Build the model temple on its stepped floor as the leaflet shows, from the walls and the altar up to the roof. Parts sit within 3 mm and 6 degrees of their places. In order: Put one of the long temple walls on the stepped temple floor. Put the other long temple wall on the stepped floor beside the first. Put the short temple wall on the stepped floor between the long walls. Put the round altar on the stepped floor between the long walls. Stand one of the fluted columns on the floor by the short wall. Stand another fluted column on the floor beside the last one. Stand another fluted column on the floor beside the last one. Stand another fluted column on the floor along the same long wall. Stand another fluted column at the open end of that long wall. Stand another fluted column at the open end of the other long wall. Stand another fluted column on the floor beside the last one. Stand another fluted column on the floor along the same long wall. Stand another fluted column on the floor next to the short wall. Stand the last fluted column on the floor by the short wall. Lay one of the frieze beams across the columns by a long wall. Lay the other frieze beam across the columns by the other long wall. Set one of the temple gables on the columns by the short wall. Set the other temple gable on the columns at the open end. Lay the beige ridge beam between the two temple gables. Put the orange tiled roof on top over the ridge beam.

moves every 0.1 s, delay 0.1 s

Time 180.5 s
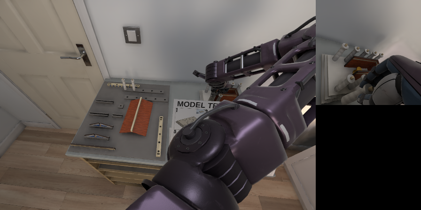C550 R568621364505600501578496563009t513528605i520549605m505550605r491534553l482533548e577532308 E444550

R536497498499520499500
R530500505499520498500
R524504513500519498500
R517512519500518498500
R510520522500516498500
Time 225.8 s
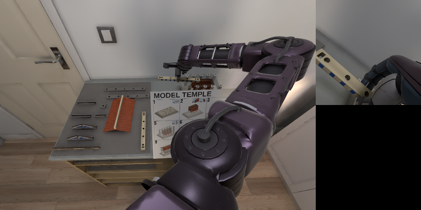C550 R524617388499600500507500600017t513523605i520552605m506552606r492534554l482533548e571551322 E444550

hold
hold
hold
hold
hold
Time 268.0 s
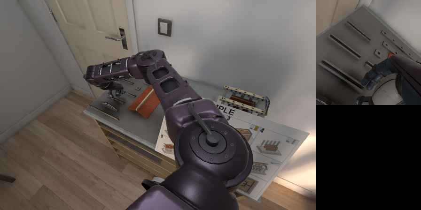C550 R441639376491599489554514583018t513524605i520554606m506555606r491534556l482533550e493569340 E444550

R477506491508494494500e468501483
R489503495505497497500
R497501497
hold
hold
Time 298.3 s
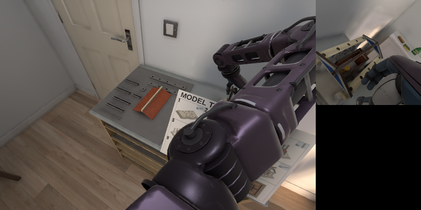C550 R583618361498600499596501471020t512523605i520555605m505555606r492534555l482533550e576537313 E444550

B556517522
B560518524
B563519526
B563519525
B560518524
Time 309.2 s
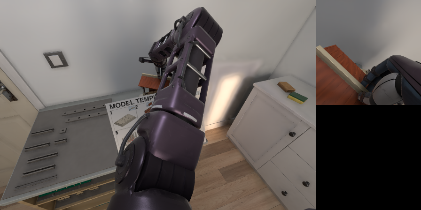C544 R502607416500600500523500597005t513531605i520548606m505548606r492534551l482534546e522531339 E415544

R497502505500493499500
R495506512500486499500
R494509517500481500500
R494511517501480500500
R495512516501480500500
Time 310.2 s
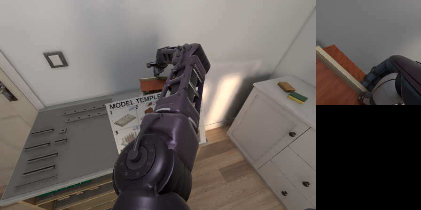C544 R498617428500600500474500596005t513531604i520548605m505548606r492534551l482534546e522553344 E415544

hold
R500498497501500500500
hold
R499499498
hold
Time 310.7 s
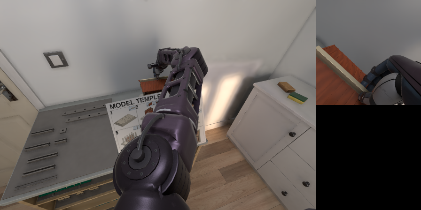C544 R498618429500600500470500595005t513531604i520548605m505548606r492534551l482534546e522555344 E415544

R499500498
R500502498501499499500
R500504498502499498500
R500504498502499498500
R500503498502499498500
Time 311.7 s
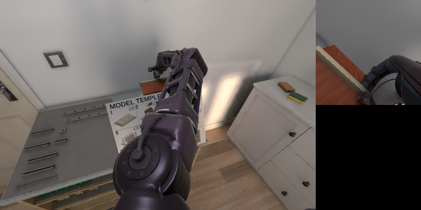C544 R498620429503600503468498595005t513531604i520548605m505548606r492534551l482534546e521555344 E415544

hold
hold
R499499497
hold
hold
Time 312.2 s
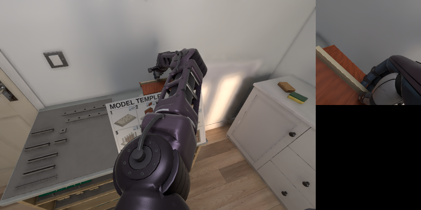C544 R498621429503600503468498595005t513531604i520548605m505548606r492534551l482534546e521556344 E415544

hold
hold
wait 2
R499498497
hold
hold
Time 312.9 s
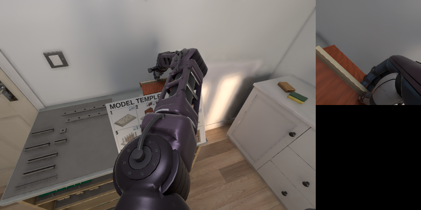C544 R498621429503600503468498595005t513531604i520548605m505548606r492534551l482534546e522555344 E415544

R499499498
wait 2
R499500498t500504499i500499500
Rt500501500m500499500
R499500497t500499500i500501500m500501500
Rt500497500i500503500m500503500
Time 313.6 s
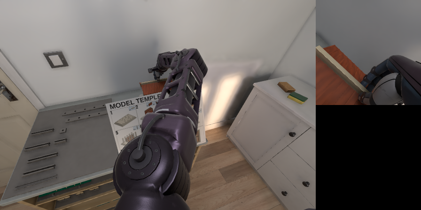C544 R499622429503600503468498595006t513530605i520548606m505548606r492534551l482534546e521556344 E415544

R499499498t500495500i500505500m500505500
Rt500494500i500506500m500507500r500500502l500500501
Rt500496500m500505500r500499502l500499502
Rr500499503l500499503
Rr500500502
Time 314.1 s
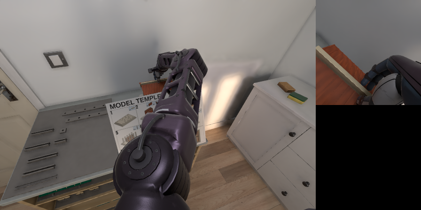C544 R499622429503600503468498595019t512524605i520555606m505555606r492534552l482534547e521556344 E415544

Rr500500502
Rl500500501
Rr500500501
Rl501500501
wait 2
R499492498
R499485497t500495500i500505500m500505500
R501477491498500500500t500487500i500513500m500512500
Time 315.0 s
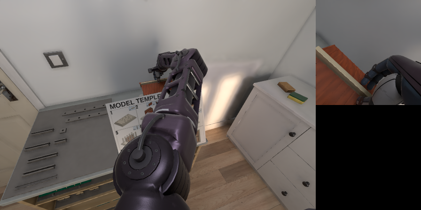C544 R499621429503600503468498595020t513524605i520555606m505556606r492534555l483533550e522555344 E415544

R503473485495500499500
R505471480493500498500m500507499
R505472477493500497500
R504476479494500498500
R502482483495501498500
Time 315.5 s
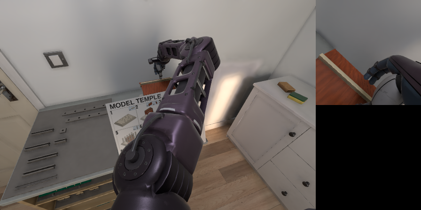C544 R501608422506600495468506595045t512511605i520568606m505567605r492534555l483533550e528545340 E415544

R501490490
hold
hold
hold
hold
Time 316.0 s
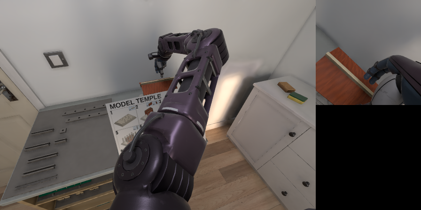C544 R502603417507599491469511595045t512511605i520568606m505568605r492534555l483533550e530541338 E415544

hold
hold
hold
hold
hold
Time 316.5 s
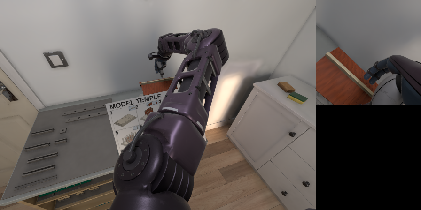C544 R502603417507599491469511594045t512511605i520568606m505568605r492534555l483533550e530541339 E415544

hold
hold
hold
hold
hold
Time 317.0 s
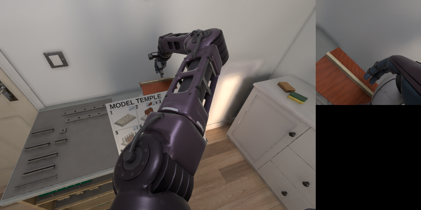C544 R502603417507599491469511594045t512511605i520568606m505568605r492534555l483533550e530541338 E415544

done
